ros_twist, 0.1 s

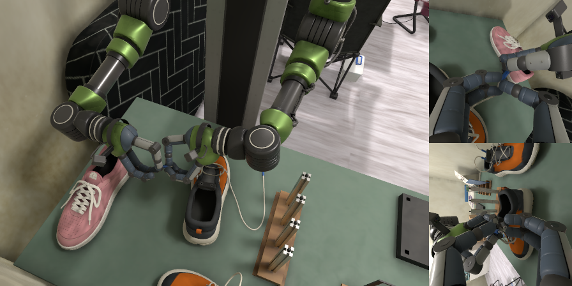R 512 -97 176, 30 83 -46, 12 -51 -85, 13, tips 0 -16 130, 12 14 131, -12 14 131. L 492 -87 168, 33 -69 -64, -57 -69 46, 0, tips 0 5 128, 12 -6 130, -12 -2 128. Base. Camera 810 71 790, -55 -8 -83, -22 98 4

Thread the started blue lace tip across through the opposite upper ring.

right_twist: {linear: {x: 0.002, y: -0.025, z: 0.013}, angular: {x: 0.00, y: 0.00, z: 0.00}}
right_gripper: {position: 0.013}
right_thumb: {thumb_x: 0.000, thumb_y: 0.000, thumb_z: 0.000}
right_index: {index_x: 0.000, index_y: 0.000, index_z: 0.000}
right_middle: {middle_x: 0.000, middle_y: 0.000, middle_z: 0.000}
left_twist: {linear: {x: 0.000, y: 0.000, z: 0.000}, angular: {x: 0.00, y: 0.00, z: 0.00}}
left_gripper: {position: 0.000}
left_thumb: {thumb_x: 0.000, thumb_y: 0.000, thumb_z: 0.000}
left_index: {index_x: 0.000, index_y: 0.000, index_z: 0.000}
left_middle: {middle_x: 0.000, middle_y: 0.000, middle_z: 0.000}
cmd_vel: {linear: {x: 0.000, y: 0.000}, angular: {z: 0.00}}
